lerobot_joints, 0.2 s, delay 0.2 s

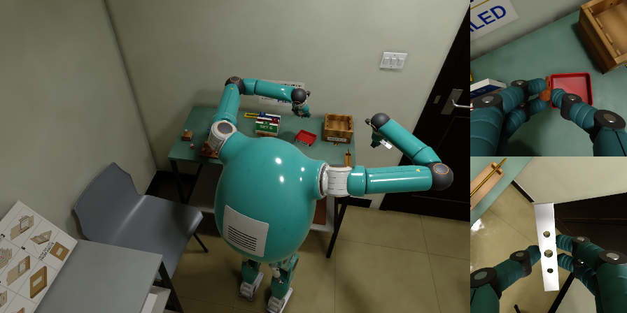R joints 70 87 -48 125 66 -79 84, 501 -323 225, 55 -11 -83, 74 -40 55, 13, tips 0 -16 145, 12 14 147, -12 15 147. L joints 99 48 -78 103 -119 82 -20, 570 86 188, 55 7 -84, -14 -98 -17, 3, tips 0 10 146, 12 -11 147, -12 -9 147. Torso joints 468. Base. Camera -775 -342 1257, 60 38 -70, 50 -86 -4
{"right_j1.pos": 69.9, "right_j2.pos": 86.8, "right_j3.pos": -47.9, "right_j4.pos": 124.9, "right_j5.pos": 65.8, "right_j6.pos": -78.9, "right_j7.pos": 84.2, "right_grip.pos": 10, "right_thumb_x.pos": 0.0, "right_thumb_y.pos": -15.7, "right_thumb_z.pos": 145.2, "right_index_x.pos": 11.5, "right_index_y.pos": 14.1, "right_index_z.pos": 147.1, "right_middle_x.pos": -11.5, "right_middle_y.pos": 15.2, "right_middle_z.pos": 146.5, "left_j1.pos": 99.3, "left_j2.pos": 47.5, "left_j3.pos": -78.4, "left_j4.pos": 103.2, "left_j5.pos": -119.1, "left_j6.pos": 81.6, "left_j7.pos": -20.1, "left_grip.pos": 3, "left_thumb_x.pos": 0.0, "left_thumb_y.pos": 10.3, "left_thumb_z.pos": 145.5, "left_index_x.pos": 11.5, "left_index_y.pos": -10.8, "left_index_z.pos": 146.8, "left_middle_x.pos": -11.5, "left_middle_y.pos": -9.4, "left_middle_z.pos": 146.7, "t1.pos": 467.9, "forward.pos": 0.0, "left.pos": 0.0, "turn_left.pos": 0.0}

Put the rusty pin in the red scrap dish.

{"right_j1.pos": 69.9, "right_j2.pos": 86.8, "right_j3.pos": -47.9, "right_j4.pos": 125.0, "right_j5.pos": 65.8, "right_j6.pos": -78.9, "right_j7.pos": 84.2, "right_grip.pos": 0, "right_thumb_x.pos": 0.0, "right_thumb_y.pos": -6.4, "right_thumb_z.pos": 141.5, "right_index_x.pos": 11.5, "right_index_y.pos": 5.0, "right_index_z.pos": 143.9, "right_middle_x.pos": -11.5, "right_middle_y.pos": 8.1, "right_middle_z.pos": 144.1, "left_j1.pos": 99.3, "left_j2.pos": 41.5, "left_j3.pos": -84.5, "left_j4.pos": 101.2, "left_j5.pos": -126.6, "left_j6.pos": 78.8, "left_j7.pos": -30.1, "left_grip.pos": 0, "left_thumb_x.pos": 0.0, "left_thumb_y.pos": 5.7, "left_thumb_z.pos": 143.7, "left_index_x.pos": 11.5, "left_index_y.pos": -7.0, "left_index_z.pos": 145.6, "left_middle_x.pos": -11.5, "left_middle_y.pos": -6.6, "left_middle_z.pos": 145.8, "t1.pos": 468.0, "forward.pos": 0.0, "left.pos": -0.1, "turn_left.pos": 0.0}
